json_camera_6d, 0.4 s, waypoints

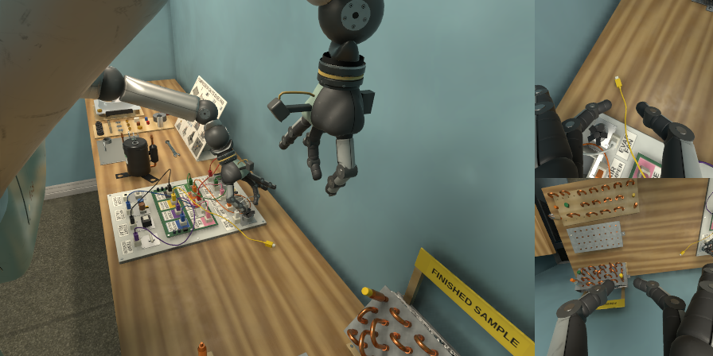R 88 -1 548, -5 85 52, -38 -50 78, 27, tips 0 -23 145, 23 103 129, 0 21 147, -23 103 129. L -59 82 1124, 41 90 16, -68 41 -60, 35, tips 0 27 145, 23 -102 130, 0 -26 147, -23 -102 129. Base. Camera 807, 5 -85 -53
{"right": {"position": [0.088, -0.001, 0.548], "rotation": [-0.925, 0.160, -0.346, -0.378, -0.502, 0.778], "gripper": 0.027, "thumb": [0.000, -0.023, 0.145], "index": [0.023, 0.103, 0.129], "middle": [0.000, 0.021, 0.147], "ring": [-0.023, 0.103, 0.129]}, "left": {"position": [-0.059, 0.082, 1.124], "rotation": [0.605, -0.135, -0.785, -0.685, 0.414, -0.599], "gripper": 0.035, "thumb": [0.000, 0.027, 0.145], "index": [0.023, -0.102, 0.130], "middle": [0.000, -0.026, 0.147], "ring": [-0.023, -0.102, 0.129]}, "base": [0.000, 0.000, 0.000]}

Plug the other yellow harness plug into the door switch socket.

{"right": {"position": [0.088, -0.001, 0.548], "rotation": [-0.924, 0.160, -0.346, -0.378, -0.502, 0.778], "gripper": 0.027, "thumb": [0.000, -0.023, 0.144], "index": [0.023, 0.102, 0.129], "middle": [0.000, 0.021, 0.147], "ring": [-0.023, 0.102, 0.129]}, "left": {"position": [-0.001, 0.152, 1.134], "rotation": [0.644, -0.484, -0.593, -0.320, 0.534, -0.783], "gripper": 0.035, "thumb": [0.000, 0.027, 0.144], "index": [0.023, -0.103, 0.130], "middle": [0.000, -0.026, 0.147], "ring": [-0.023, -0.103, 0.129]}, "base": [0.000, 0.000, 0.000]}
